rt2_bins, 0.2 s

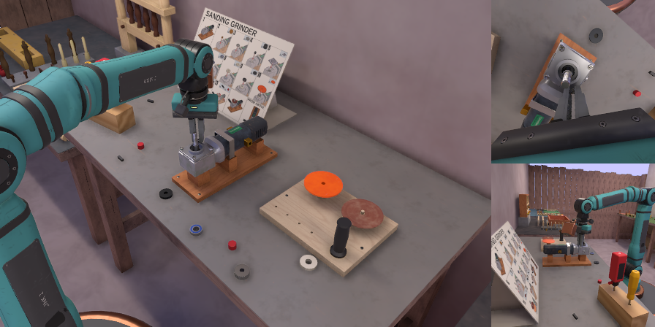R 407 418 133, 0 0 -100, -97 24 0, 8. Base. Camera 341 -538 810, 16 76 -63, 98 -20 0

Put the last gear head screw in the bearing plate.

0 128 128 128 128 128 128 209 128 128 128
